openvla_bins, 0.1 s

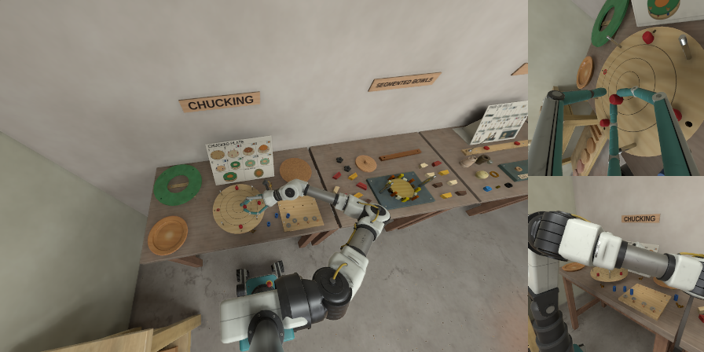R -105 167 962, -81 34 47, 58 41 71, 24, tips 0 -27 197, 13 1 197, -15 3 198. Base. Head -10 58. Camera 1005, 0 -53 -85

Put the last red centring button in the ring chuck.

111 128 128 128 128 128 14 128 128 128 128 128 128 128 128 128 128 128 128 128 128
